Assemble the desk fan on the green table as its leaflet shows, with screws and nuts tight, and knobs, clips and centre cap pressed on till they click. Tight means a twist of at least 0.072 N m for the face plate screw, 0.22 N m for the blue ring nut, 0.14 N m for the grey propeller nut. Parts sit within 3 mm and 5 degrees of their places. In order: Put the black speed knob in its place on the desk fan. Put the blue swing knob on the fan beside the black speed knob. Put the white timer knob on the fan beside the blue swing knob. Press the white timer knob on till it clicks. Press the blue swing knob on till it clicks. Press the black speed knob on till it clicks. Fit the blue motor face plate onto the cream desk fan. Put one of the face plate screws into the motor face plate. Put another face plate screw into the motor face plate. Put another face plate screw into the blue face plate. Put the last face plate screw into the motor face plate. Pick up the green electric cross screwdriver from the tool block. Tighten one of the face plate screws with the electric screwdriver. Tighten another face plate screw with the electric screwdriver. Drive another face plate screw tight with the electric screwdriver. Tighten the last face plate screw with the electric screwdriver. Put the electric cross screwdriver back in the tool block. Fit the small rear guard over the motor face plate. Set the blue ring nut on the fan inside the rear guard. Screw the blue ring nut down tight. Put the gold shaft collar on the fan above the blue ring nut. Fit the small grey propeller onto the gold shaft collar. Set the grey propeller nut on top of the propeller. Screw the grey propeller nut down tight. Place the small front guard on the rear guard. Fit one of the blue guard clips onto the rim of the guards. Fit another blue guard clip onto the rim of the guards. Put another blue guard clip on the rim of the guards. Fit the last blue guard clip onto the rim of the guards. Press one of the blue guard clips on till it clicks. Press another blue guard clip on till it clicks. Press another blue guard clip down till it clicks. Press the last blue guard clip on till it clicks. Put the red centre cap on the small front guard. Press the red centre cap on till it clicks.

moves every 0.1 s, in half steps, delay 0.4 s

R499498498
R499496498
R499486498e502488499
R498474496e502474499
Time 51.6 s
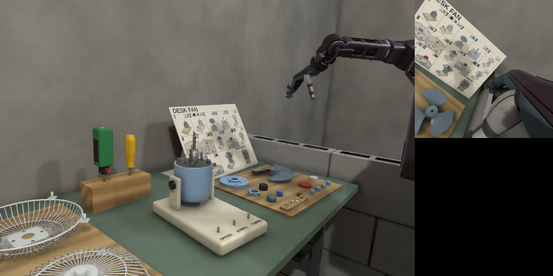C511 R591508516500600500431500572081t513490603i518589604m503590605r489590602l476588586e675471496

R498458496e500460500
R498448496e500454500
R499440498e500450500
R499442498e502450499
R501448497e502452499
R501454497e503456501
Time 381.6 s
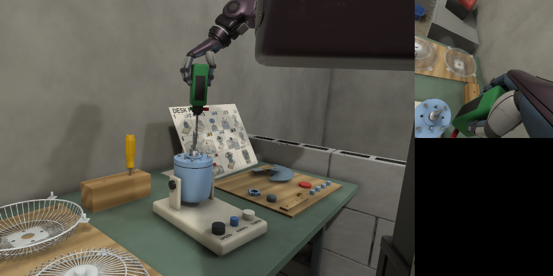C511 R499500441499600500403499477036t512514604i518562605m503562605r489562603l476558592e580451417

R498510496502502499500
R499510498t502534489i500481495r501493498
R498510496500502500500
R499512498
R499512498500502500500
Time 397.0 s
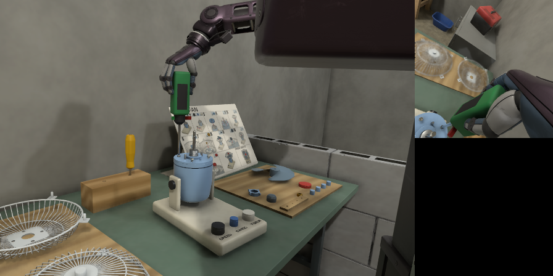C511 R488505432500600502413501451036t518514605i517563606m503562605r489560602l476558592e569452423

hold
Rt498534489
hold
hold
R498482494
R500466489502502499500t498534488
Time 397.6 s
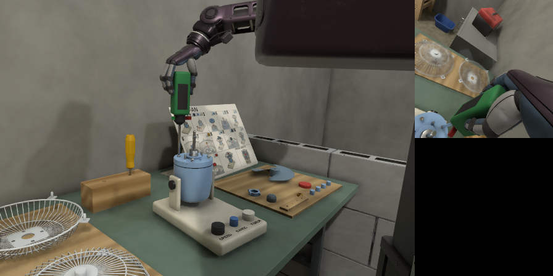C511 R488505432500600501414501450036t517514605i517563606m503562605r489560602l476558592e569452423

R504462468503506501500
R512472447503512501500
R528484443503514501500
R541490452502516499500
R543496469500512500500
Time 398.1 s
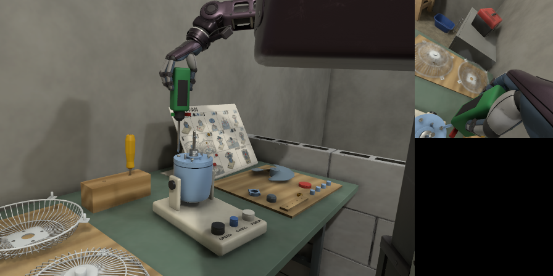C511 R488500430500600502413501451036t514514605i517563606m503562605r489561602l476558592e570452422

R535498481500510500500t498534488r501496499
R520500491
hold
hold
hold
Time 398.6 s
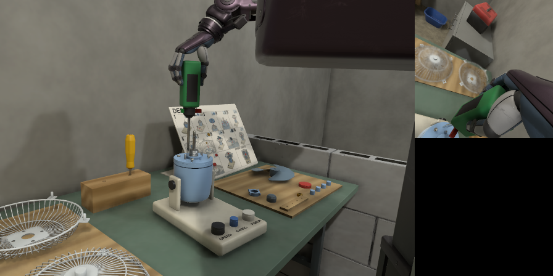C511 R497499421500600504408501461036t514514605i517563606m503562605r489562602l476558592e581448416

R497496497
R498498494
R499504492t502534489r500495499
R499510492
R498510494
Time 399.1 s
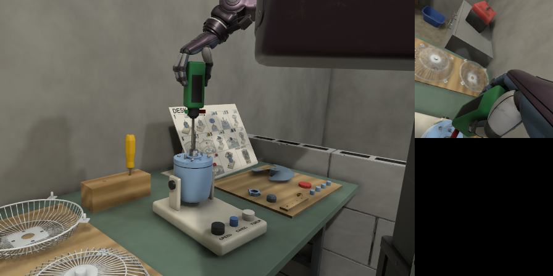C511 R498499420500600504408501462036t511514604i517562606m503563605r490563602l476558592e582448415

R498510496500502500500
R499510498
R499510498
R499510498
R499510498500502500500
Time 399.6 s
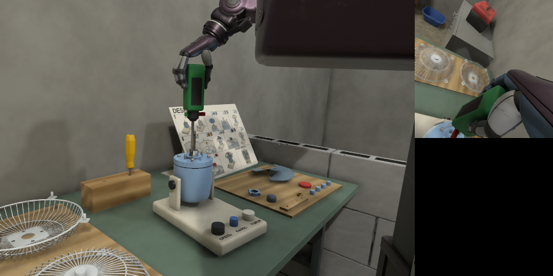C511 R497501420500600503408501462036t511514604i517562606m503563605r489563602l476558592e582448415

R497510499t503534489
R497510499
R497512499502502499500
R499510498
R499508498499502498500
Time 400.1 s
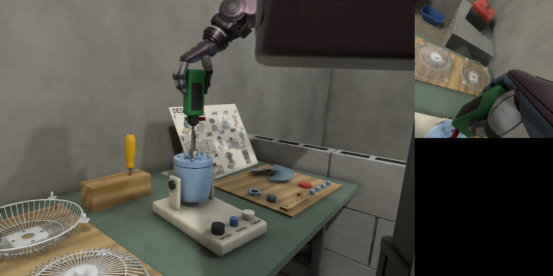C511 R498504420500600503407501463036t511514604i517562606m503563605r489563602l476558592e582448415

R498508501
R498508501499502498500
R497510499
hold
R497508499500502500500
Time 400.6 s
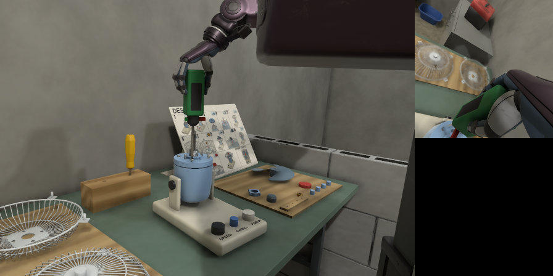C511 R498504419500600503406501465036t512514604i517562605m503563605r489563602l476558592e582448415

hold
hold
R499508498499502498500t504534489
hold
hold
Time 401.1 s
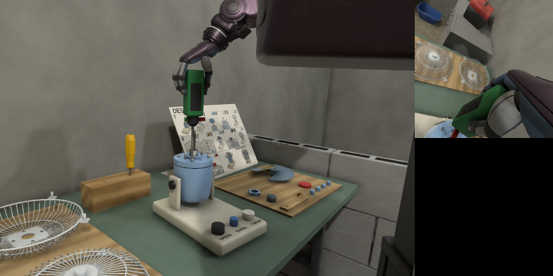C511 R497504420500600504406501466036t512514604i517562605m503563605r489563602l476558592e582448415

R497508499
R497510499500502500500
hold
R499508498499502498500
hold
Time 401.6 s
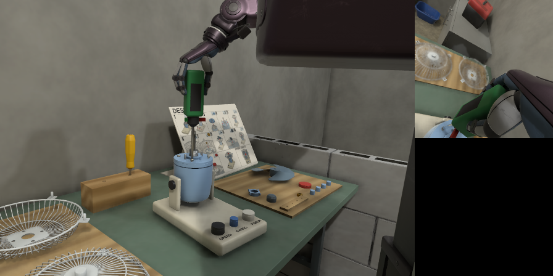C511 R497504419500600504406501467036t513514605i517562605m503562605r489562602l476558592e582447415

R497508499499502498500
hold
R497510499500502500500
hold
R499508498
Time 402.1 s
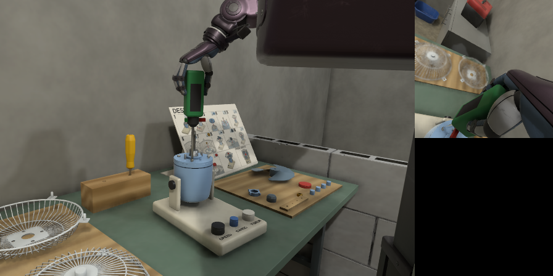C511 R497504419500600504405501468036t513514605i517562605m503562605r489562602l476558592e582447415

R499508498499502498500t501534489r500496500
hold
R497508499
R497508499500502500500
hold
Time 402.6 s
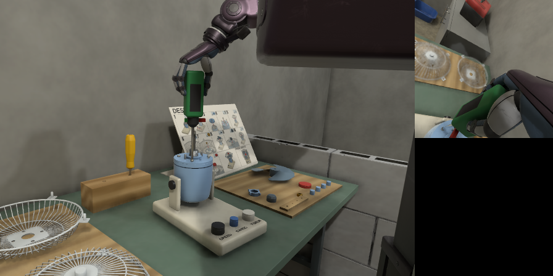C511 R497504419500600504405501469036t513514605i517562605m503562605r489562602l476558592e582447415

hold
R499508498
R497508499499502498500
hold
R497508499
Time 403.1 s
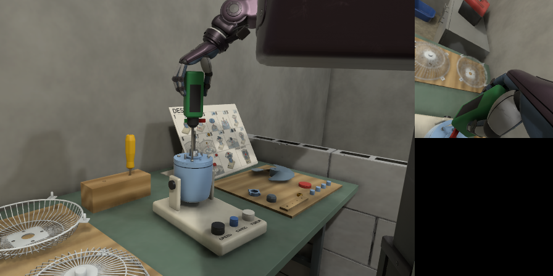C511 R497505420500600504404501471036t513514605i517562605m503562605r489562602l476558592e582447415

R499510498500502500500
hold
R499508498
R497508499499502498500
hold
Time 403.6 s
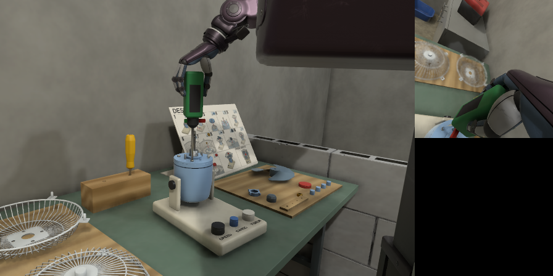C511 R497505419500600504404501472036t513514605i517562605m503562605r489562602l476558592e582447415

R497510499
hold
R497498499
Rt510535489i499483495
Rt515535489i499485495
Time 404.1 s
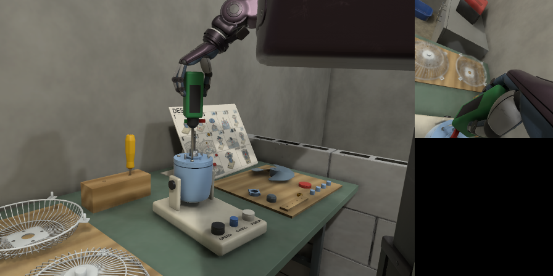C511 R497505419500600504404501473036t509514604i518562605m504563605r489564602l476558592e582447415

hold
Rt519536489i499487496r499492498
Rt521537488
R498498496502492499500t523537488
R501498497502478499500t524537487m499488496r499492499
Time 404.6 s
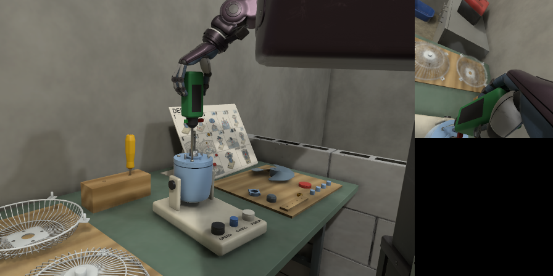C511 R497505420500600503404501472035t501513603i518558605m504563605r490567603l476558592e582447415

R501498497500478500500t525538487
R500498496500488500500
hold
hold
R500500496500490500500
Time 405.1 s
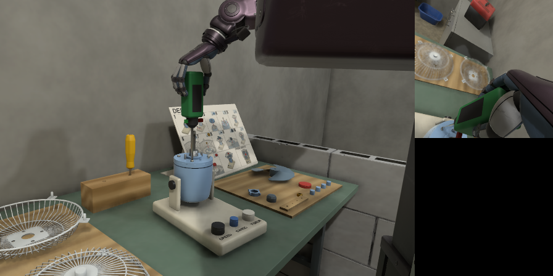C511 R497505420500600503408501460036t506513604i518560605m504563605r490566602l476558592e581448416

R501498497500476500500
R501498497500478500500t517537486i499484495r499494499
hold
Rt512535487i499481495m499489497
hold
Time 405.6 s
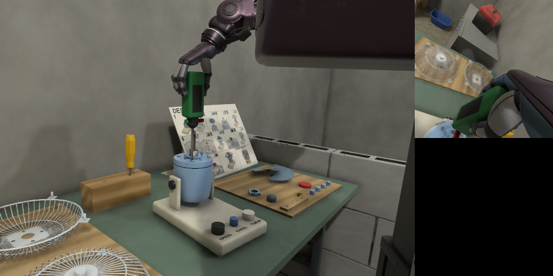C511 R497505420500600504413502451036t512513604i518561605m504563605r489564602l476558592e580449417

hold
R501500497500488500500
R502500499500474500500
R502498499500478500500
Rt507534488r500496500
Rt504534489
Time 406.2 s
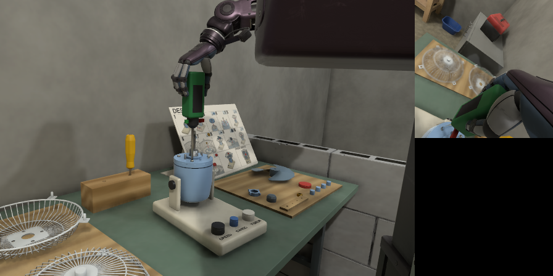C511 R498505420500600504416502446036t515514604i518562605m503563605r489563602l476558592e579450417

R501498497500502500500
Rt502534489i499479494r501496500
hold
R499500498500496500500
R500500500500486500500t502534488r500495499
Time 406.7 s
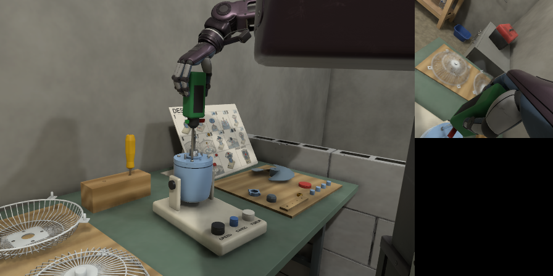C511 R498505420499600503424502436036t519514604i518563605m503562605r489561602l476558592e577451418

R500500500500482500500
Rt499534489
hold
Rt496534489i501479494m501491497r501497499
hold
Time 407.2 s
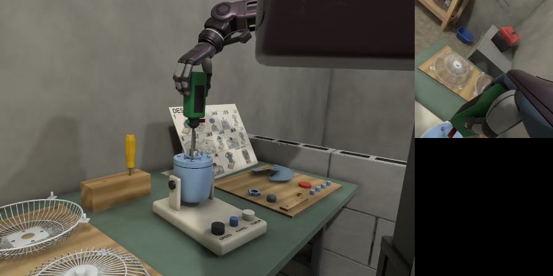C511 R498505420499600503428501430035t520514605i516563605m502561605r489559602l476558592e576451419

R499496498t495534488
R499484498
R504470498500504500500
R517466499500514500500
R532470504500524500500t497534488i500480494
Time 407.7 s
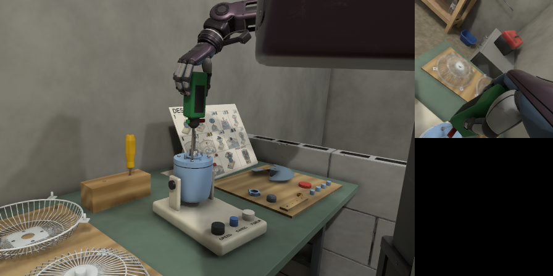C511 R498505420499600503430501429036t518514605i517563605m503561605r489559602l476558592e576451419

R540480511500532500500
R536488519498536501500
R528496529498536501500
R519498535498534501500
R512498534500526500500
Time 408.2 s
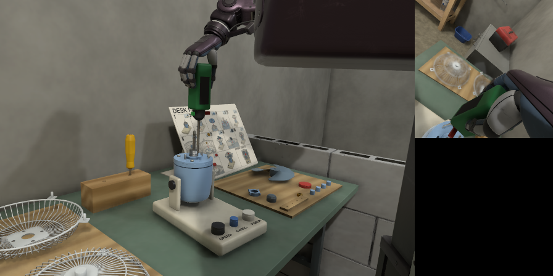C511 R503499421499600503421501439036t515514605i517562605m503562605r489561602l476558592e583449415

R506498525500520500500t498534489r501495499e507506495
R504498514
hold
hold
hold
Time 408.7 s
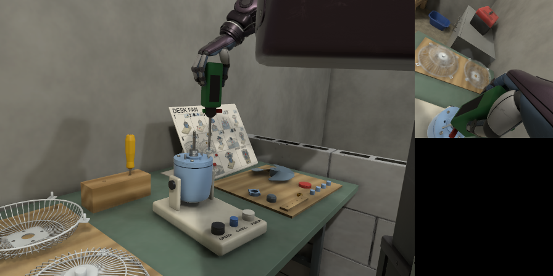C511 R508499429499600502408500460036t513514605i517562605m503562605r489561603l476558592e588448410

hold
hold
R496500500
R493504503
R493508505
R494510502500502500500
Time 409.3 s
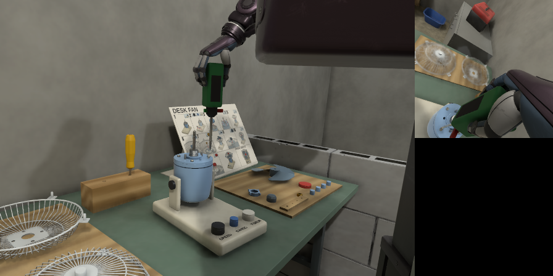C511 R509499430499600502408500462036t511513605i517562605m503562605r489562603l476558592e588449410

R497510499
R498508496t502535488i500482495
R498508496502502499500
R497510499
R497510499
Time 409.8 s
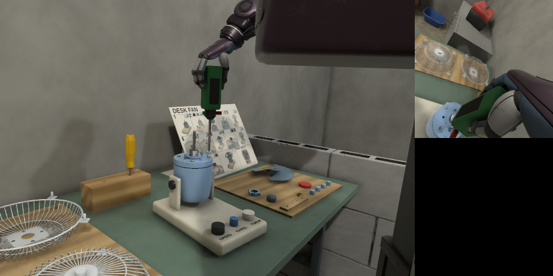C511 R508501431499600502407500462036t511513605i517562605m503562605r489562603l476558592e587449411

R497510499500502500500
R498510496
R498512496
R499512498
R498510501499502498500
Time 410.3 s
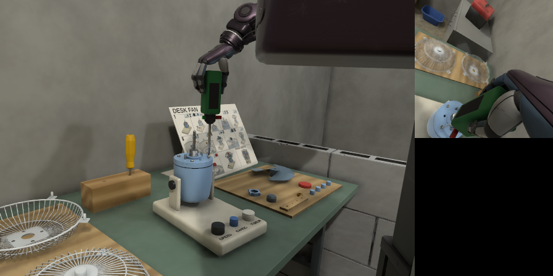C511 R508504431499600502407500464036t511513605i517562605m503562605r489562603l476558592e587450411

R498508501
hold
R499508498500502500500
R499508498
hold
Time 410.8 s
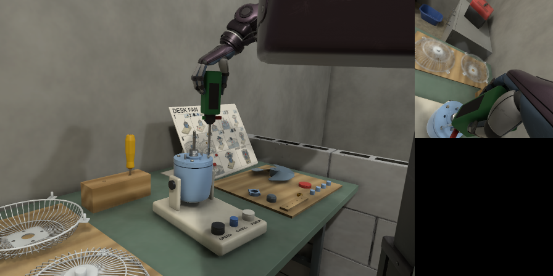C511 R508504431499600502406500465036t511513604i517562605m503562605r489562603l476558592e587450411

R497508499499502498500
hold
hold
R499508498
R499508498500502500500t503535488m501490497r501494498
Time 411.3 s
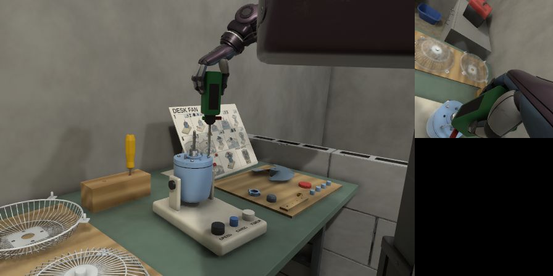C511 R508504431499600502406500466036t511513604i517562605m503562605r489562603l476558592e587449411

hold
R499508498499502498500
R499508498499502498500
R497508499
hold
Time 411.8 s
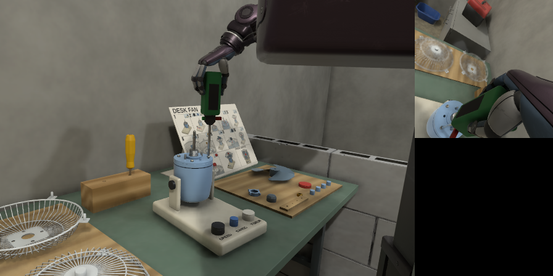C511 R508504430499600503406500467036t512513604i517562605m503562605r489562602l476558592e588449411

R498510501499502498500
Rr500495499
R499508498500502500500
R499508498500502500500
hold
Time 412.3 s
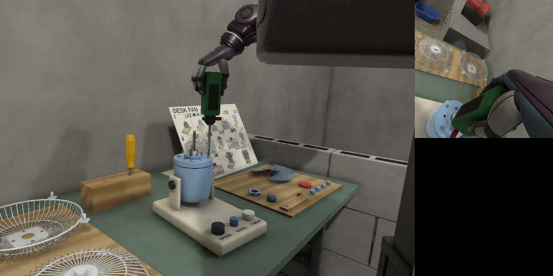C511 R508504430499600502405500468036t512513604i517562605m503562605r490562602l476558592e587449411

R497508499499502498500
R497508499
hold
R499510498499502498500
hold
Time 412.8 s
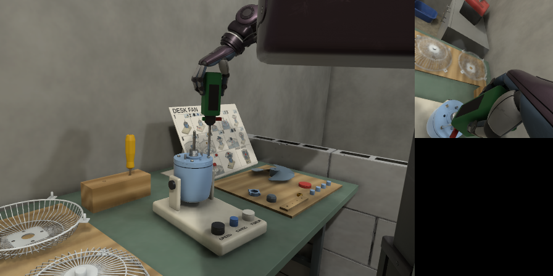C511 R508505431499600502405500470036t512513604i517562605m503562605r489562602l476558592e588449410

hold
R498508501500502500500
R498508501
hold
R499510498499502498500t504535488
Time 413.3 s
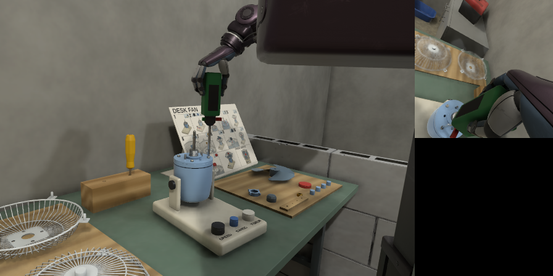C511 R508505430499600502404500471036t512513604i517562605m503562605r489562602l476558592e588449411

hold
R499508498
R497508499502502499500
hold
R499508498
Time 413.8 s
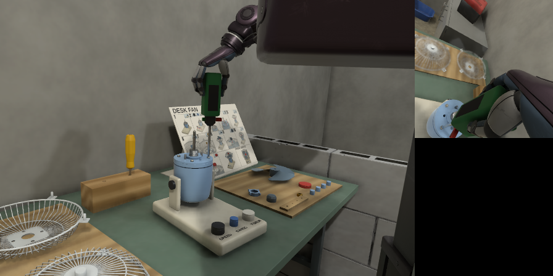C511 R508505431499600502404500472036t513513604i517562605m503562605r489562602l476558592e588449410

R499510498499502498500
R497498499500500500500
hold
Rt509535489i499485496r501494499
Rt512536489
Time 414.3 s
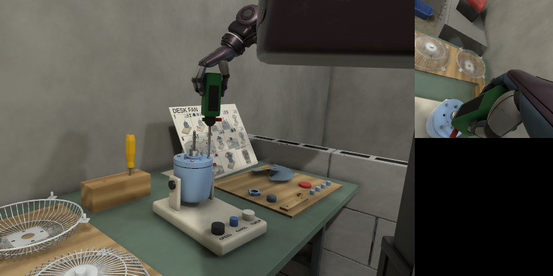C511 R508505430499600503404500473036t510513604i518561605m504562605r489563602l476558592e588448410

Rt516537489i499487497
Rt519537489i499488497r499493499
R496498500501496497500
R497498499502482499500t521537488
R497498499502476499500
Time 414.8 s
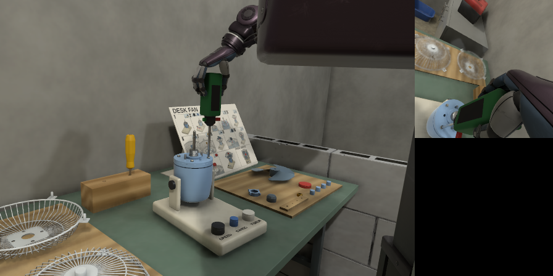C511 R508505431498600503404499471036t502512603i518558604m505563605r491567602l476558592e588449410

hold
Rt517537487i498486496m499489497r499493499
hold
hold
R499500498500488500500t517537487i499485496m499489497
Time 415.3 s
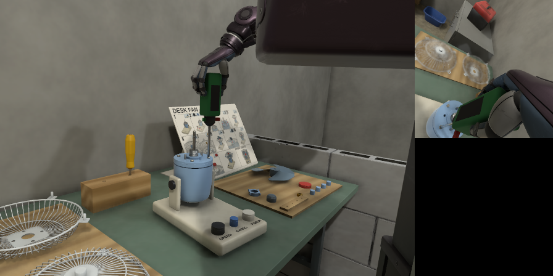C511 R508505431498600503409499458037t509512604i518560605m504563605r490565602l476558592e587450412

R500500500500476500500
R500500500500478500500
hold
hold
Rt511536487i499482495r500495499
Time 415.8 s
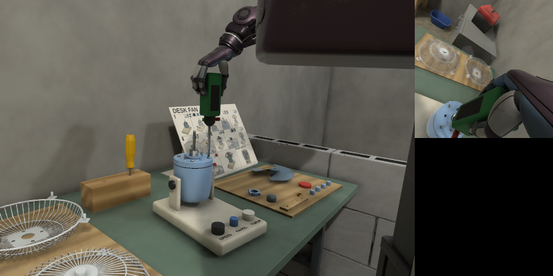C511 R508505431498600503413500451037t512513604i518561605m503562605r489564602l476558592e585451413

hold
R499500498502494499500
R500500500502480499500
R500500500500476500500
R499500498499484498500t507535488r500495499
hold
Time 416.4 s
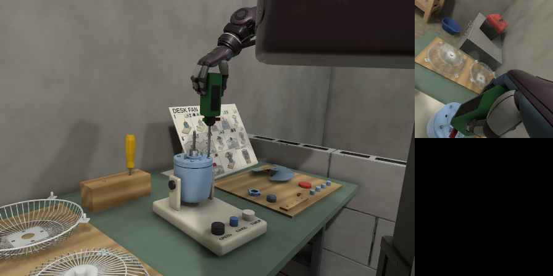C511 R508505431498600502416500446036t515513605i517561605m503562605r489563602l476558592e584452414

Rt503534488
hold
R499500498500500500500t502534488
R500500500500492500500
R500500500500484500500t501534489
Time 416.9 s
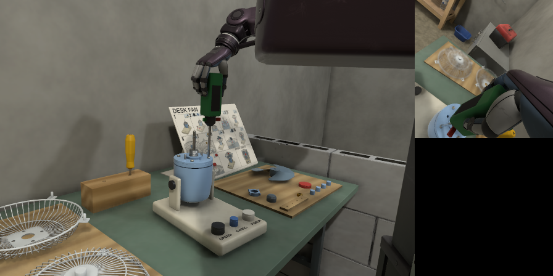C511 R508505431498600502424500435036t519514604i517562605m503561605r489560602l476558592e582452415

R500500500500486500500
Rt498534489i501480495
R497500499502498499500
Rt496533489r501497500
hold
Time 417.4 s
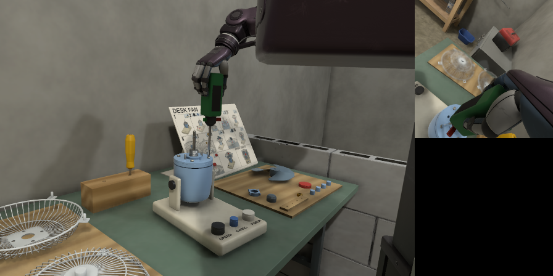C511 R509505431498600502429500430035t520514604i516563605m502561605r489559602l476558592e581453416

R499486498500502500500t496534489
R499464498500506500500e503482497
R498432496500512500500t497534489r500495499e511458489
R498402494502518499500e511436485
R490386496502526499500e508434483
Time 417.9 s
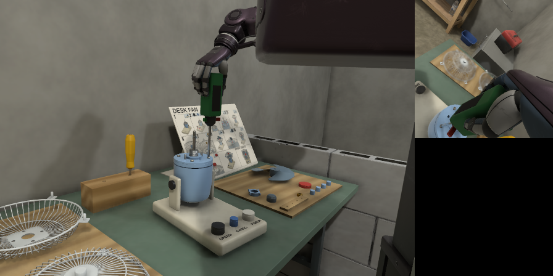C511 R508504431498600502429500429036t517514605i517563605m503561605r489560602l476558592e580453416

R476388499502532499500
R458416503500538500500t498535488i500481495m501490497
R440452506500542500500
R426492510501544502500
R417522509501544502500
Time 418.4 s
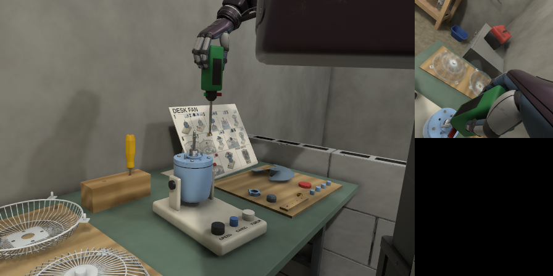C511 R507483431499600503419501442036t515513605i517562605m503561605r489561603l476558592e582441413

R413544509501544502500
R409556511501544502500
R407562511503544501500
R407564511503544501500
R407564511503544501500
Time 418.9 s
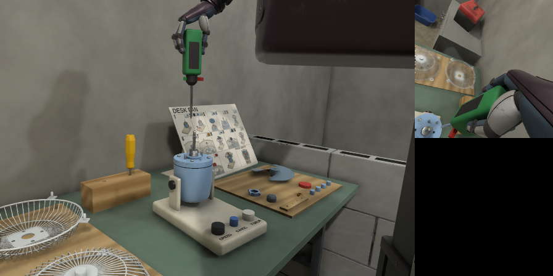C511 R491482434500600503404501473036t513513605i518562605m503562606r489562603l476558592e574438418

R407564511503544501500
R407564511503544501500
R407564511503544501500
R407564511503544503500t499534488i499482495r501493498
R409564511504544500500
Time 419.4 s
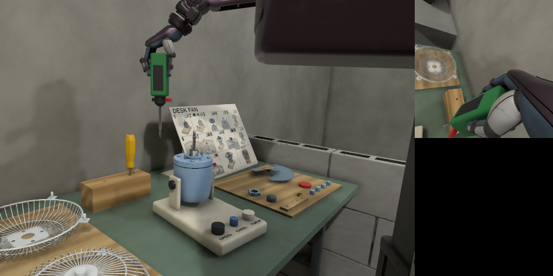C511 R469497437502600504400501509036t513513605i518562605m503562606r489562603l476558592e557444426

R409562511504544500500
R409562511504544500500
R417556509503540501500e401568477
R429548506503534501500e411548475
R448538505504526500500
